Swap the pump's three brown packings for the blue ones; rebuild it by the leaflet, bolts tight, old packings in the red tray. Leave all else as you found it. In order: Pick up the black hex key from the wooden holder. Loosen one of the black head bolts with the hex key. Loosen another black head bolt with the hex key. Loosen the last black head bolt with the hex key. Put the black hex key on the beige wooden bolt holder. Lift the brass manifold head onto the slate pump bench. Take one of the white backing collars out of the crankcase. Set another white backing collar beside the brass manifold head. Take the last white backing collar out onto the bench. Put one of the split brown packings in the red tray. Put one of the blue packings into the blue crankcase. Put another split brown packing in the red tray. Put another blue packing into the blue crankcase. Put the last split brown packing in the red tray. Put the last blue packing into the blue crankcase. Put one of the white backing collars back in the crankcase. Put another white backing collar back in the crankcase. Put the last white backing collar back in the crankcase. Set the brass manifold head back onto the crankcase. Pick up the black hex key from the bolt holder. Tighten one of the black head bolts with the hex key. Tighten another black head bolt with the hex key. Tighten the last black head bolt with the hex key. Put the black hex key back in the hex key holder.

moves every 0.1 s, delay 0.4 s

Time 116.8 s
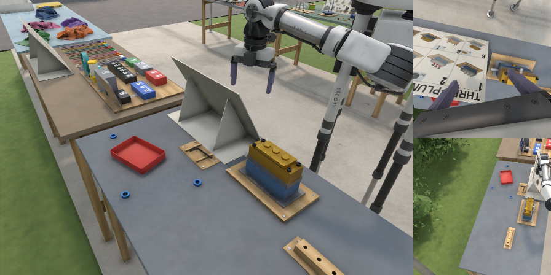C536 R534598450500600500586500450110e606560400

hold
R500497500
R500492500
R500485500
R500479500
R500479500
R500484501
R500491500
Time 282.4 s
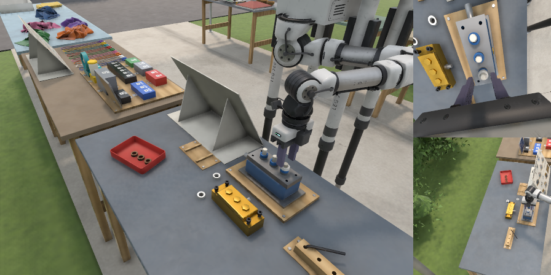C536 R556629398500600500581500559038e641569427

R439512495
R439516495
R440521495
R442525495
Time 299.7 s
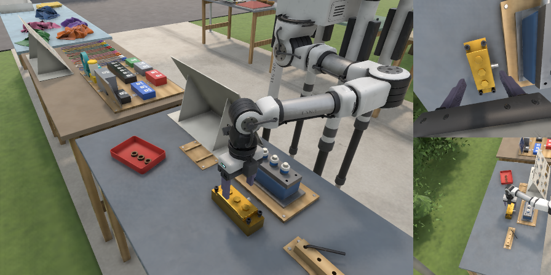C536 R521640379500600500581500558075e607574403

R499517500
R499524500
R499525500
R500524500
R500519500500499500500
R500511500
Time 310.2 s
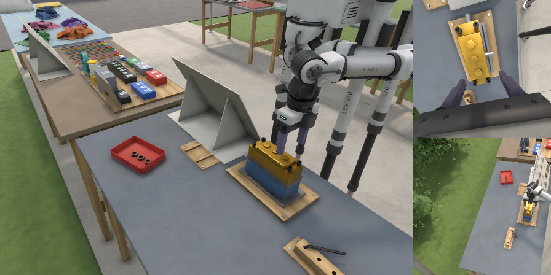C536 R559619399500600500581500559075e646563419

B491544499
B491545500
B490546500
B490547500
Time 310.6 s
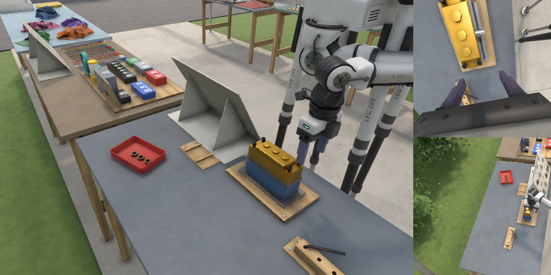C536 R570619389500600500581500559075e657563409

B490548500
B491547500
B491546500
B491545500
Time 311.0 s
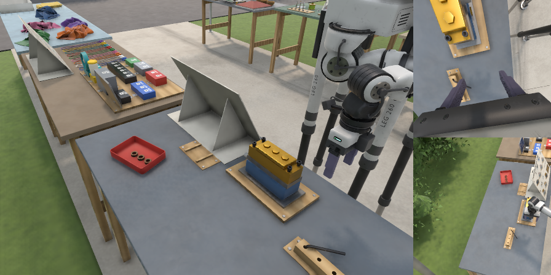C536 R584619376500600500581500559075e670563396

B491544500
B492541500
B492538500
B493535500
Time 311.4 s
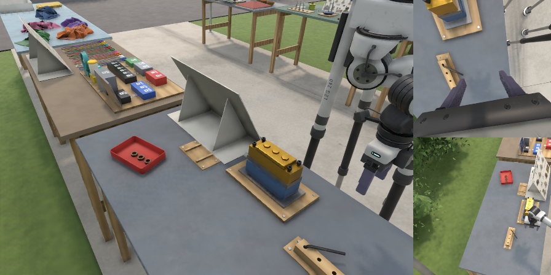C536 R598619363500600500581500559075e685563383

B493533499
B494529499
B495525500
B496520500
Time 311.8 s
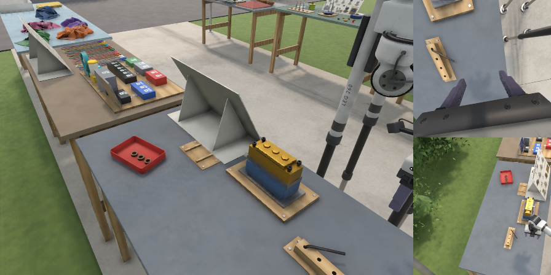C536 R611619352500600500581500559075e697563371

B497516500
B497512500
B498507500
hold
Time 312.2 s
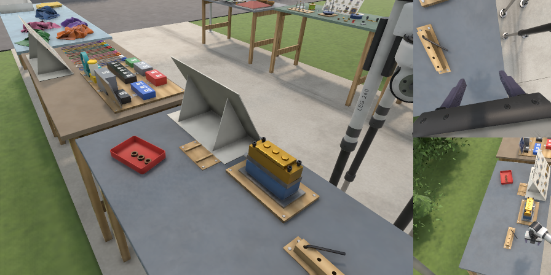C536 R619619344500600500581500559075e706563363

hold
hold
hold
hold
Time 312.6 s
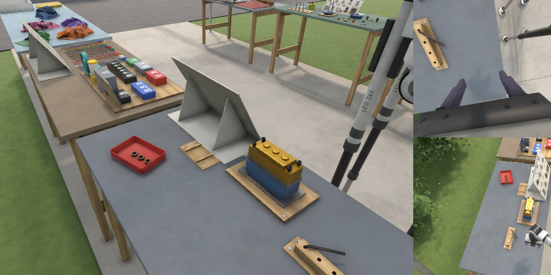C536 R622619341500600500581500559075e710563359

R500501500
R500506500e500506500
R500515500e500515500
R500523500e500522500
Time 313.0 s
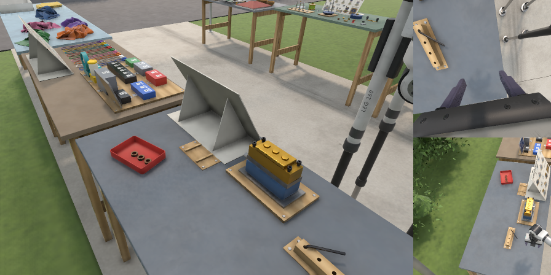C536 R622619341500600500581500559075e710563359

R500527500e500525500
R500528500e500525500
R500526500e500525500
R500521500e500523500
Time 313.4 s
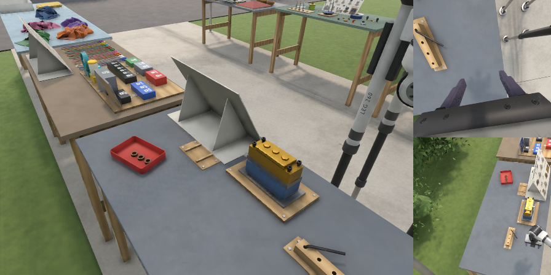C536 R622623341500600500581500559075e710566359

R500514500e500519500
hold
hold
hold
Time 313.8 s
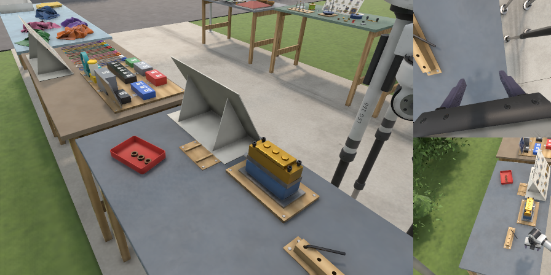C536 R622634341500600500581500559075e710576359

hold
hold
R493496501500497500460
R484492502500493500460
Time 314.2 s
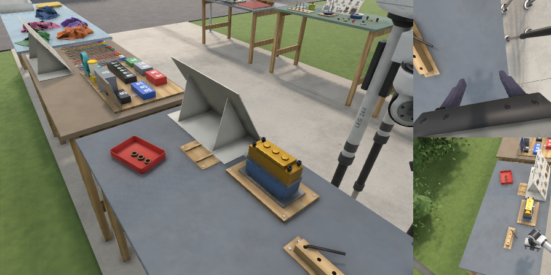C536 R622636341500600500581500559075e710581359

R468493503500488500460
R454497504500483500500
R442502505500479500500
R436505505500477500463
R434509506500476500500
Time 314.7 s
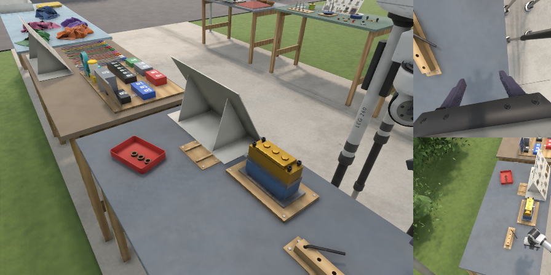C536 R619635341500600500578500562075e708579357

R434511506499476500500
R435514505499477501500
R439516505499478501500
R452518504500481501500
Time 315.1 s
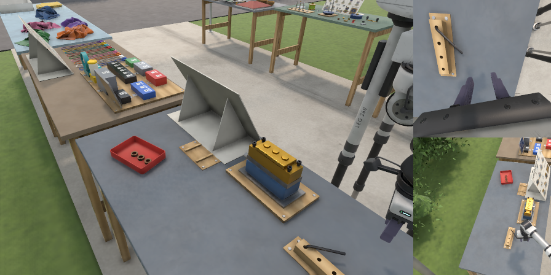C536 R598635343501600501559499581035e687574343

R466518503500486501500
R482517501500492501500
R493515500500496501500
R499510500
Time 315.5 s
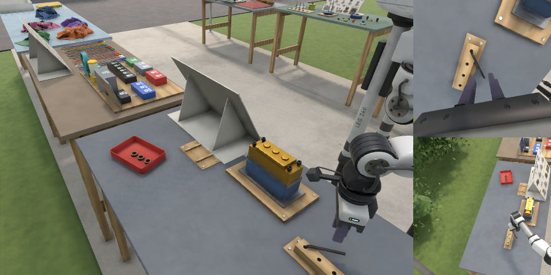C536 R572640345501600500530500595024e660572334

hold
hold
hold
hold
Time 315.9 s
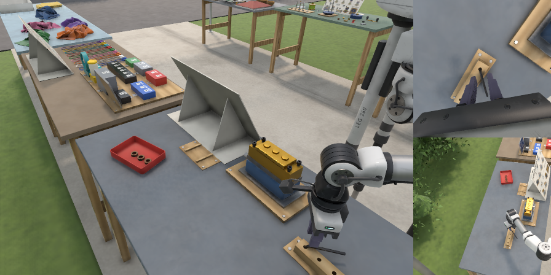C536 R562647346500600500516500599024e650575332

R499506499
R498512499
R497515499499501500500
R497513499
R498508499
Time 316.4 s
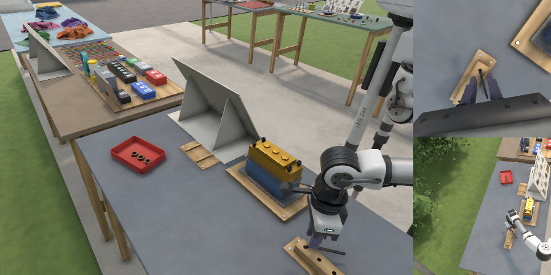C536 R563648346500600500516500599024e651576332

hold
hold
R501500500500500500476
hold
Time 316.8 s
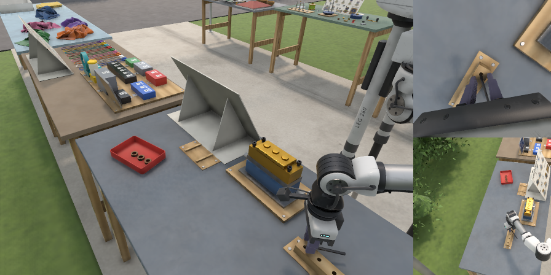C536 R562653346500600500517500599024e649578331

hold
hold
hold
hold
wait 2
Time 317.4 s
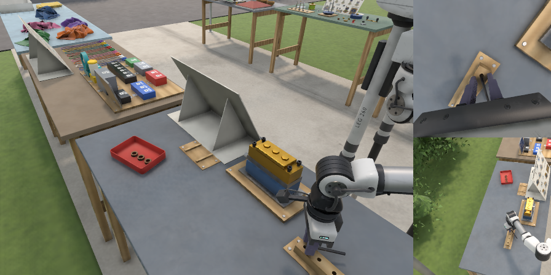C536 R562654345500600500517501599024e649579331

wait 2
R501493500
R502486500
R503481500
R503479501500500499500
R503477507500499498500
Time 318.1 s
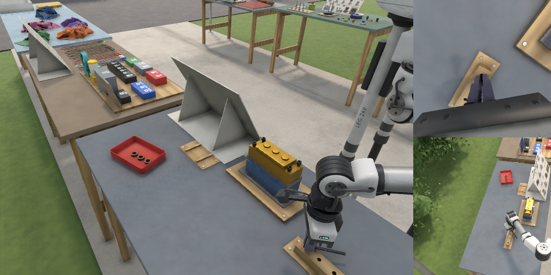C536 R562654345500600500517501599005e649579331

R503473517500498497500
R503468530500498497500
R504463541500497496500
R504461549500497496500e484488504
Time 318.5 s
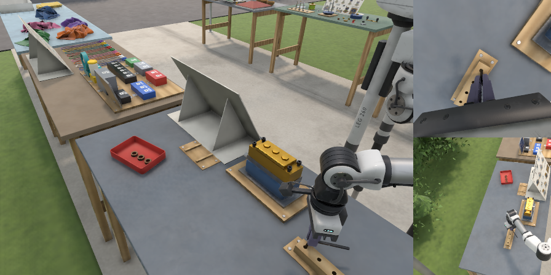C536 R562647346500600499517501599005e650575332

R504462552500496495500e479492503
R504464554500496495500e475486506
R504465554500496495500e471485507
R504469553500497495500e468492506
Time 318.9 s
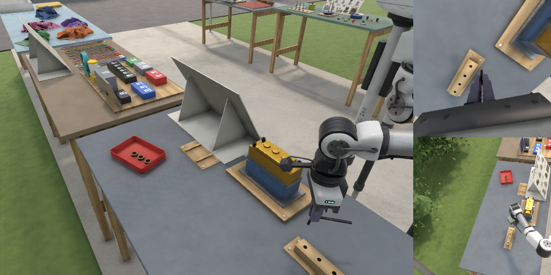C536 R564635356504600499514500599005e648567334

R503475549500497496500e468491508
R502484539500497496500
R501493529
R501504515
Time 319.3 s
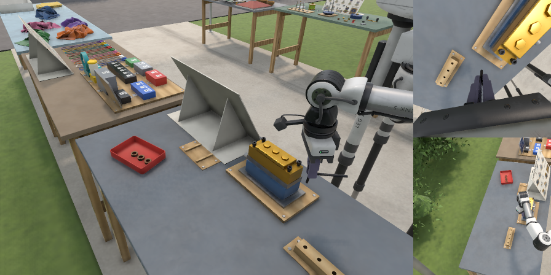C536 R565620378510599499508500600005e639561336

R500511506
R500509501
hold
hold
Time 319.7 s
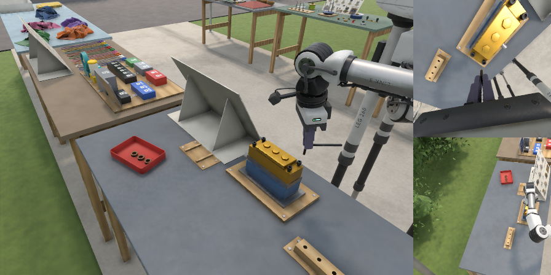C536 R566612394515599499505501600005e628557339

hold
hold
hold
R498503499500500493500
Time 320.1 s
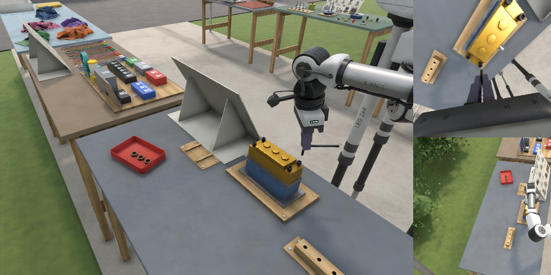C536 R566615396515599499505500600005e627558339

R496506499499500486500
R494510499499500478500
R493512500498500474500
R493510500498500476500
R495507500499501483500
R498506499500501491500
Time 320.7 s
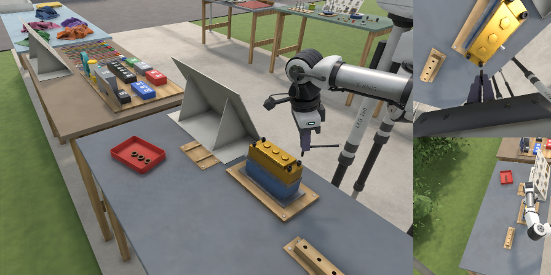C536 R566617395524597499505500600005e622558340

R500506500500500497500
R499504500
R498503500500500504500
R501503499501500514500
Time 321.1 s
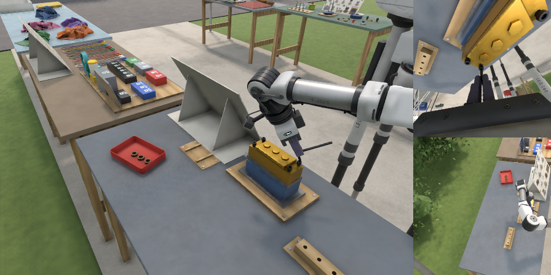C536 R563621395553585498505500600005e606561346

R504502499501500524500
R507503499501500530500
R508503499501500529500e551510479
R506503499501500518500e532519483
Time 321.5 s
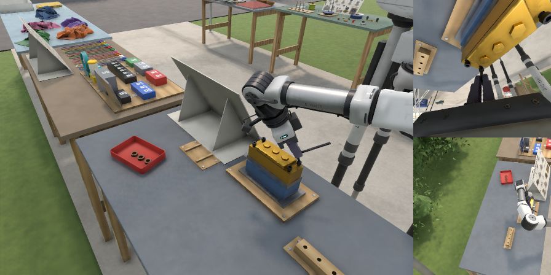C536 R563622395555584498505500600005e604562346

R503503499501500507500e512518490
hold
hold
hold
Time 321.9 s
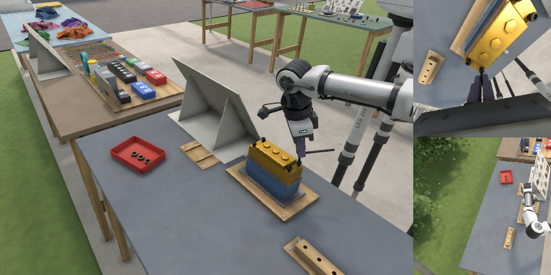C536 R565622395521598499505500600005e622561339

R501501499500500499511
hold
hold
hold
hold
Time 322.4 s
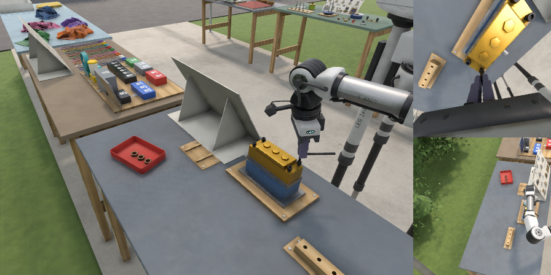C536 R565622395514599500505500600005e625565337

hold
R496501501500500502500
R489503501500500506500
R484504502500500510484
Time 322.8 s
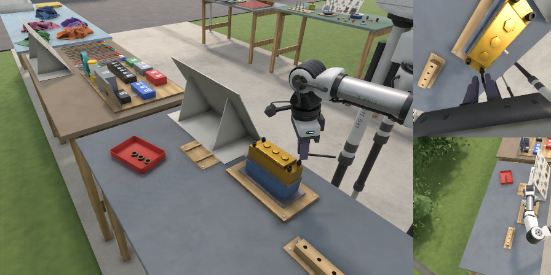C536 R565622395515599500505499600016e625566337

R482504504500500511500
R486503509501500509500
R495501516
R507500519
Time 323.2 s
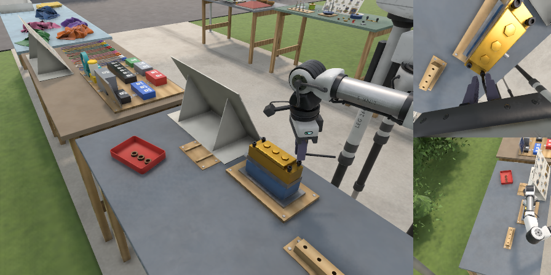C536 R563623395510599500505500600016e625566337

R520500518
R528500508500501500500
R531500495500503500500
R526500481500505500500
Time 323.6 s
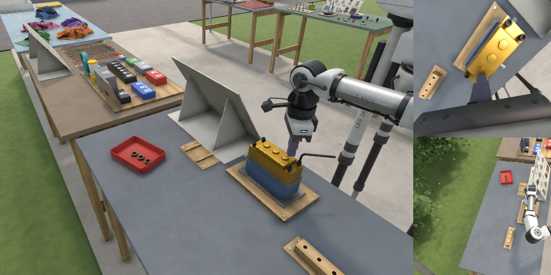C536 R559624400500600500505500600000e624567337

R517501471500506500500e536516490
R501500466500506499500e524517492
R484501466500507499500
R469501478500507499500
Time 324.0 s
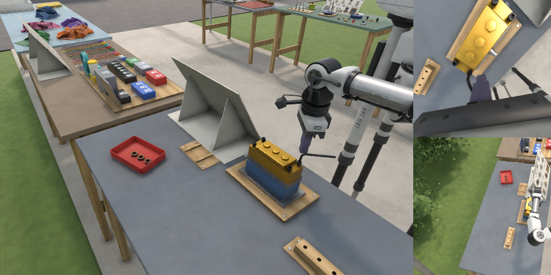C536 R569624401500600500508500600000e629566336

R461500497500508500500
R466500517499508500500
R479500533499508501500
R500500538499507501500
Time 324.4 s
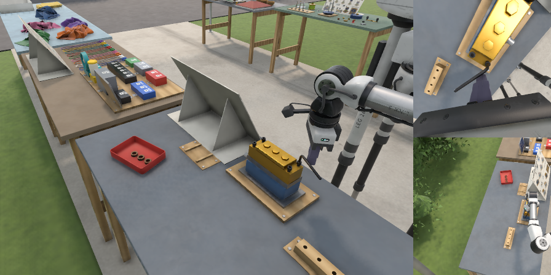C536 R568624388500600500517499599000e639572333

R521500534500507501500
R534500517500507500500
R539500496501508500500
R530500477501508500500
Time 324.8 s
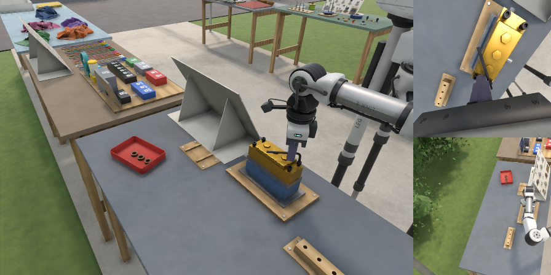C536 R557624396501600500528500596000e625571335

R514501463500507500500
R493501462500507499500
R474501471500507499500
R463500490500508500500
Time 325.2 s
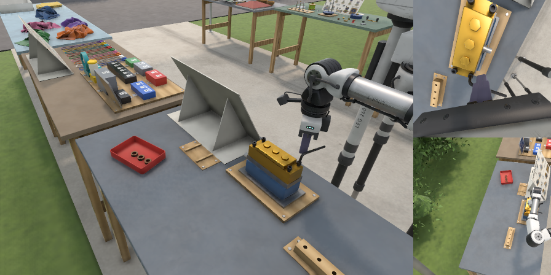C536 R570624400500600500538500593000e628571335

R462500511499508500500
R475500529499508500500e456498509
R493500539500507500500e465498509
R514500535500507501500
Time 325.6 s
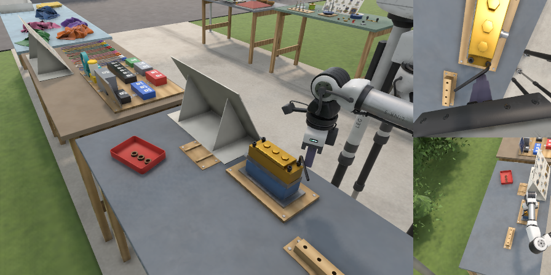C536 R565625387500600500547500588000e637576332

R531500523500508501500
R538500503500508500500
R535501482501507500500
R520501467501507500500
